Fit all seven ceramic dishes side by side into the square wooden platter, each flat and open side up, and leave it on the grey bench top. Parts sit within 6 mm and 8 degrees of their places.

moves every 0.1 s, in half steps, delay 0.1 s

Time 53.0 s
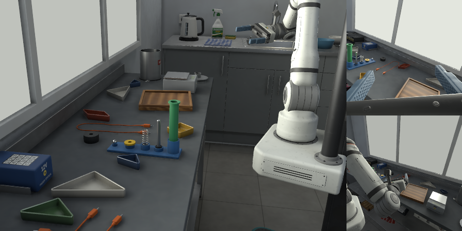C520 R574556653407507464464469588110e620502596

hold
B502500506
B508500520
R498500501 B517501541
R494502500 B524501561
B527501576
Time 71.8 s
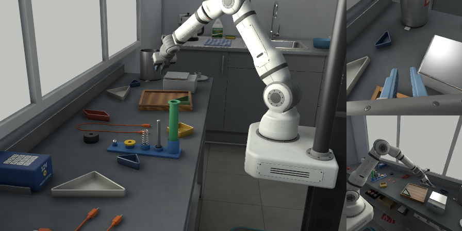C520 R478608708471566570592498540021e555520615

R434510588504482505500
R435514590507482506500
R436528587507484506500
R441536583506486504500
R452548567503490503500
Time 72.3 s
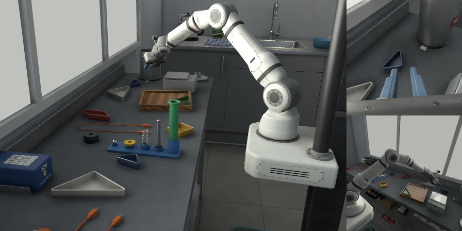C520 R462613729459562567585500552021e546537630

R464554547503492501500
R479550525500494500500
R492540512499494498500
R497520503
hold
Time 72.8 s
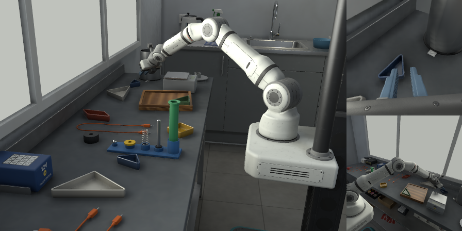C520 R457623736455562565582499557021e542549637

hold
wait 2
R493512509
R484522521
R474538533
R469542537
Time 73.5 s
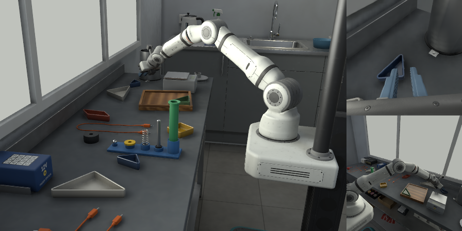C520 R454626739455562565582499557021e539555640

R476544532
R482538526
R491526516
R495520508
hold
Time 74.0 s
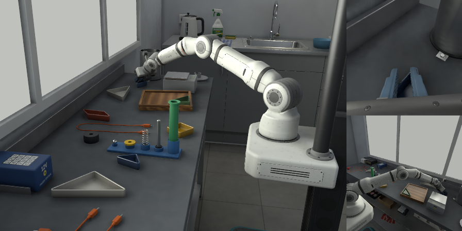C520 R449635745455562565582499557021e536568644

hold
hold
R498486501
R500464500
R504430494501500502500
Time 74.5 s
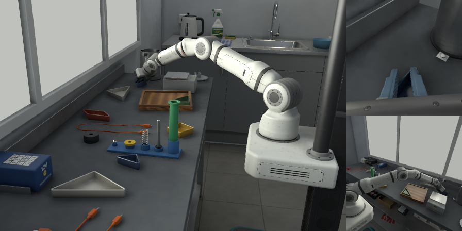C520 R449634746456562565582499557021e536567643

R515416482503502503500
R524440466501500502500
R528482455
R527510462497498499500
R517516472
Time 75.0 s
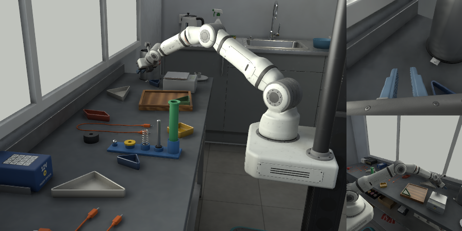C520 R454622739455561565582500557021e541551638

R510512486
hold
hold
R504502500497502499523
R510500503497506499500
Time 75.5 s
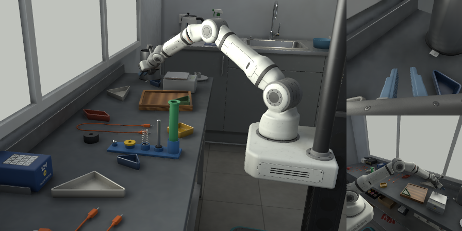C520 R456624736455561565582500557021e541549637

R512500504498512501500
R514500503498518501500
R516502503497524499500
R519502506497530499500
R519502506497536499500
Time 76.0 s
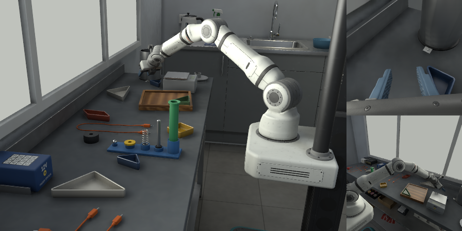C520 R459624737465563569589501545044e540550636

R518500504497536499500
R518500502497536499500
R518500504496536500500
R519502506496536500500
R518502504496536500500
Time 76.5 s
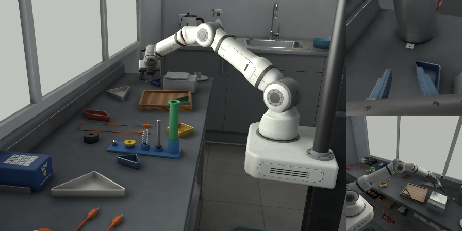C520 R464624738488565575599501515044e535555635

R520502501497532499500
R518500502497526499500
R518500502497520499500
R516500503500514500500
hold
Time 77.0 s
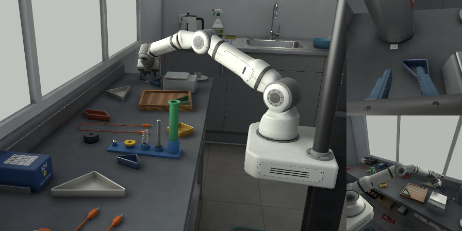C520 R468625739506567574600500491044e532561636

R504500500500502500500
hold
R500500500
hold
R502508510
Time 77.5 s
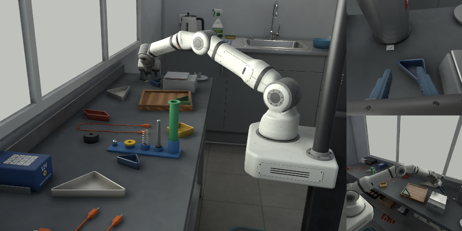C520 R469625739508567574599500490044e532562636

R503522526
R506538538
R506546540
R505542530
R502532516
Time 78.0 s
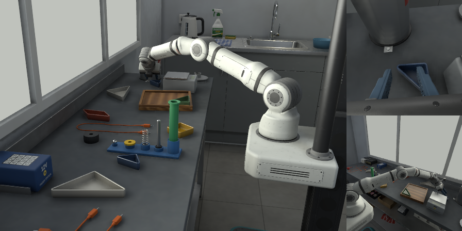C520 R470633746508567574599500490044e532573641

R500520506
hold
hold
hold
R493500498500498500483
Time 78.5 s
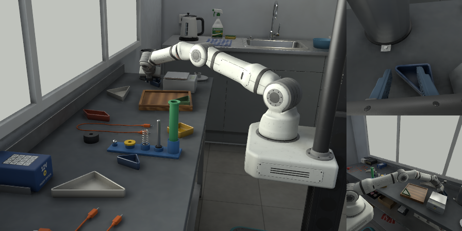C520 R470636748508567574599500490044e531575642

R487500499500494500500
R479500495500490500500
R474498493500484500500
R469498492500480500500
R468498493502476499500
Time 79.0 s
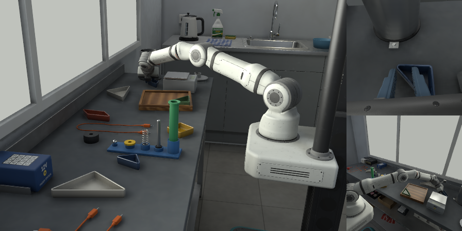C520 R465636746500567574600500500027e531575641

R470500494502478499500
R475498494500480500500
R482500496500486500500
R490500497500490500500
R495500498
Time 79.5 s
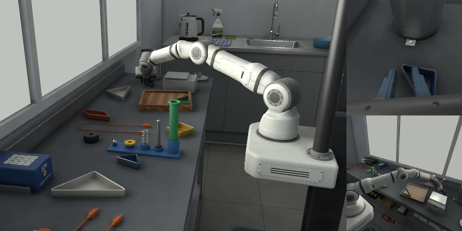C520 R459636745489567574599500515027e531572640

R498500501
hold
hold
hold
hold
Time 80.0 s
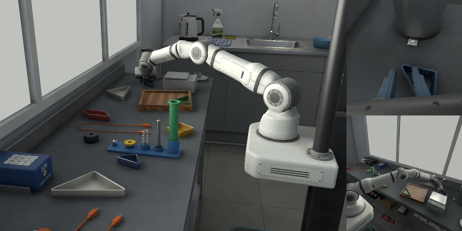C520 R459636745489567574599500516027e531573641

hold
R493500498500496500500
R485500495500490500500
R473500491500484500500
R467500486500476500500
R463500486500470500500
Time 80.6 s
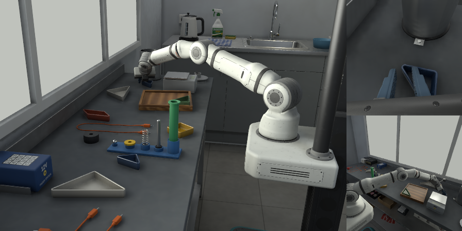C520 R454636744481567572597500526027e531572640

R463500486500466500500
R464500488500466500500
R469500486500468500500
R488498490500474500500
R505498492498482501500
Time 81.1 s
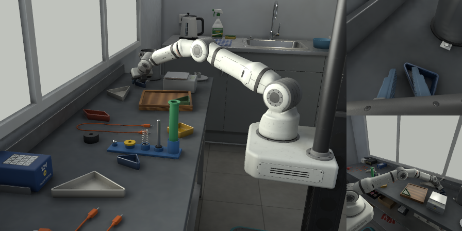C520 R446636740462567564586499551027e533569641

R512500493498488501500
R510498492501492502500
hold
hold
hold
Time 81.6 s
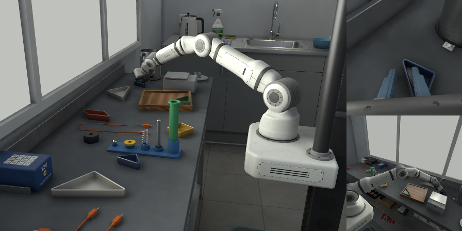C520 R448636739458567562583500556027e535565641

R502500499499500498473
hold
R500500500500500500500
hold
hold
hold
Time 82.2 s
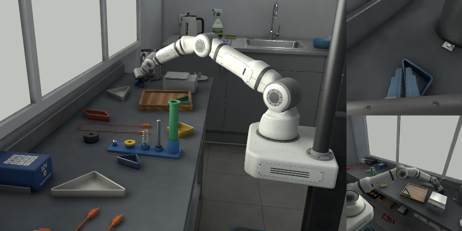C520 R448636739458567562583500556003e535565641

R500496500
R502480499
R502458495500498500500
R509436478504494499500
R516430458506490498500
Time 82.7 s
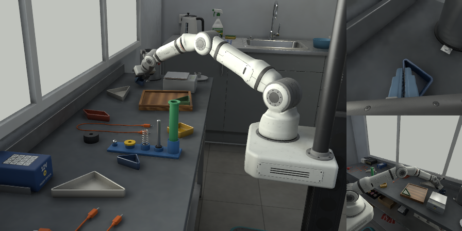C520 R449629737457567561582499558003e537559639

R523438436508486497500
R530454419508480499500
R532472407509474501500
R534480402510468503500
R532488403507464502500
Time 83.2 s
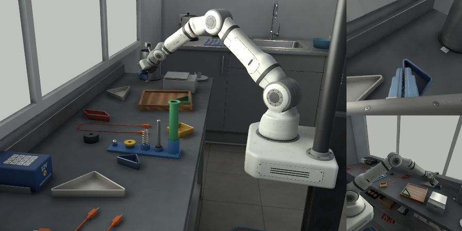C520 R456618718446562557569494572003e546535628

R532496401503462503500
R530502402499460503500
R531504404496460501500
R530504408496460500500
R531504405494460496500
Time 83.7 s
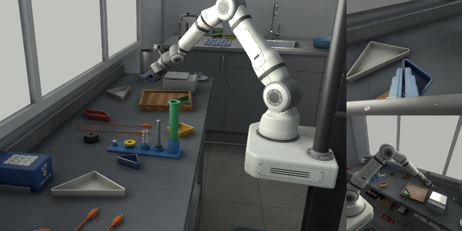C520 R464617694429560537542495590003e556523621

R535506404493460494500
R536506400493460494500
R539508396493462494500
R540510394495464493500
R537510403495472493500
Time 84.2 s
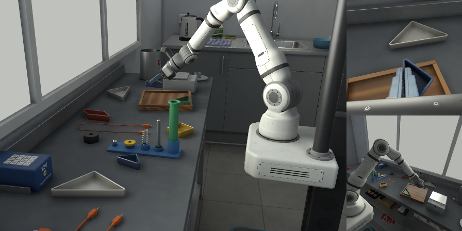C520 R474619668424565509511498599003e564515614

R532512420496480495500
R524512442499488496500
R515508460499494498500
R506504481
R502500495500498500500
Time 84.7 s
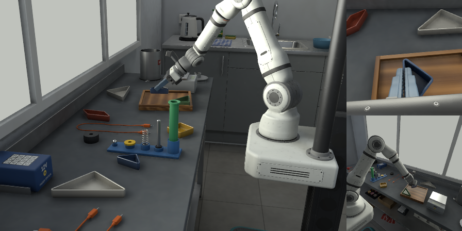C520 R479621654426567501501500600003e566512610

hold
hold
R500500500
R493502486
R483502459
R476502445499500498500
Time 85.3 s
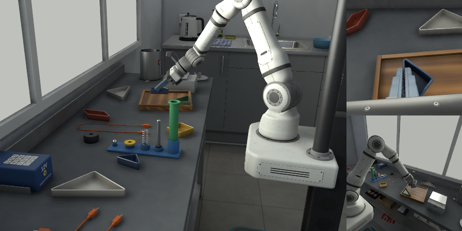C520 R478621653426567500500500600003e566512609

R478504446
R483504459
R486504469
R491502480
R493502488
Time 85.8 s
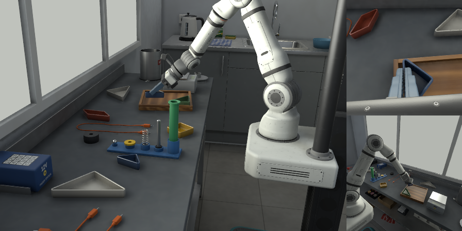C520 R474622642426568500500500600003e564511604

R498506494
R499512498
R500520500
R502524499
R502524499
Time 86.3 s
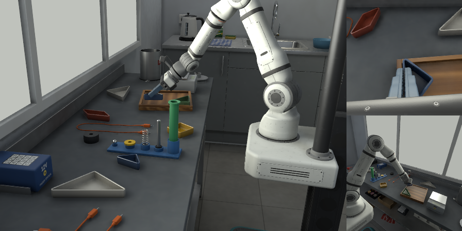C520 R473626641426568500500500600003e561513606

R500522500
R500518500
R500516496
R502510493502502499500
R500508496
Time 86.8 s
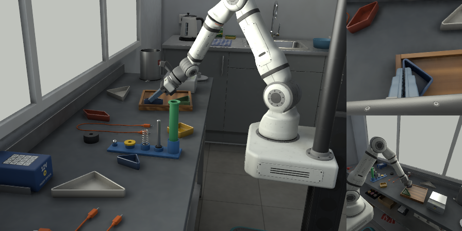C520 R473631640426568500500500600003e559515607

R500504500500500500500
R500504500
hold
hold
R500504500499500498518
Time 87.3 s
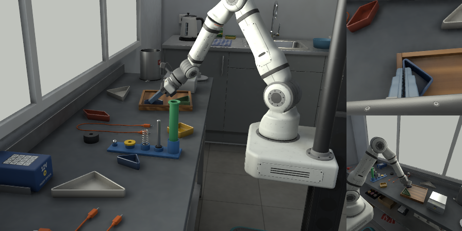C520 R473631640426567500500500600003e559515607

hold
hold
hold
hold
hold
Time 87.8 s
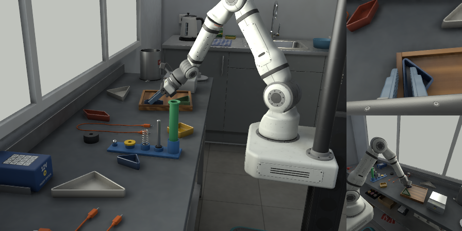C520 R473632640426568500500500600021e558515608

R500480500
R504462494502498499500
R517448470502490499500
R530450442501480497500
R542462418500472496500
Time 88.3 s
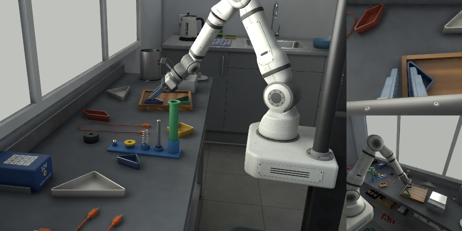C520 R476623634427568496494499600021e565510602

R550478405500464496500
R551492402500460494500
R551498407500460494500
R549502407502460495500
R551504407502460495500
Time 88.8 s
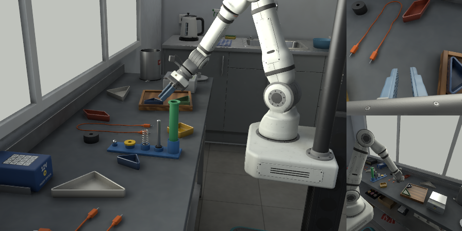C520 R489620611435572474462499593021e574504593

R554506403502460495500
R556510403502460495500
R552512409502466495500
R544514422500474496500
R532512443500482496500
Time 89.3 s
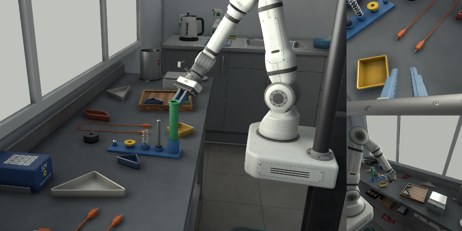C520 R502622588448575458437499577021e579502587

R522510462499488496500
R510506481499494498500
hold
R500500500
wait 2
R490516491500498500500
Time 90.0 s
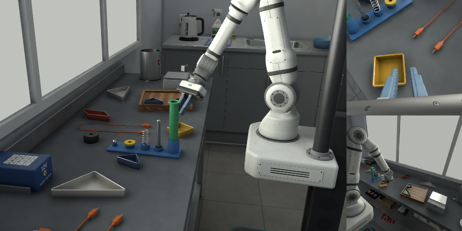C520 R505624583452575455432500574021e579502585

R480536480
R474550475
R477550479
R486538486
R493526492
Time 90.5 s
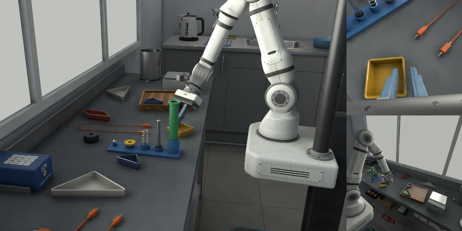C520 R500634578452576455432500573021e566506589

R497512497
hold
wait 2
R500500500500500500479
hold
hold
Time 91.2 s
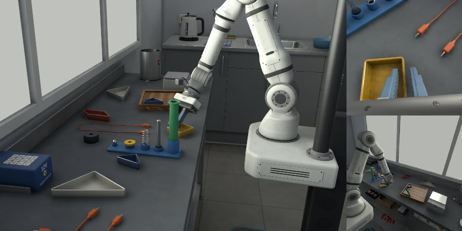C520 R499636578452576455432500573020e564507589

hold
hold
hold
R500490500
R500472500
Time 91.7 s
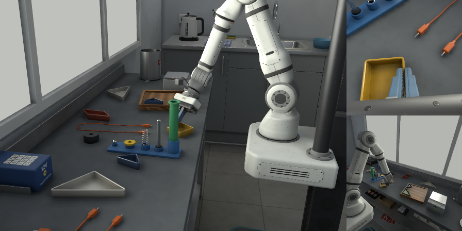C520 R499636578452576455432500573003e565507589

R500452511501508502500
R500436528501518502500
R498436548500530500500
R495450562499534496500
R495468568500538494500
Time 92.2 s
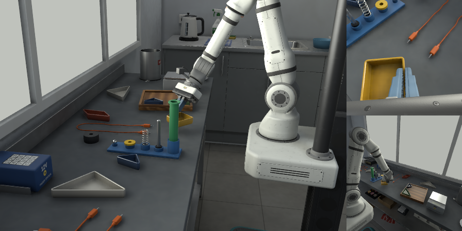C520 R499623584446575463443500582003e579502584

R495480572500538494500
R496486570502538493500
R497490567501538491500
R498494565501538491500
R498496563502538493500
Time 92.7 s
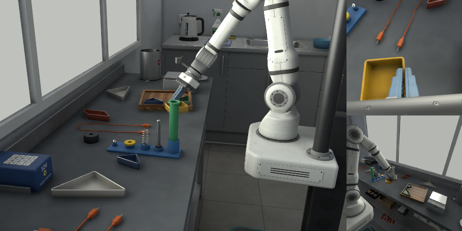C520 R498619602442579482473502596003e584501583

R498496563502540493500
R499498560502538493500
R501500559502538495500
R501500559505538496500
R499500560505540496500
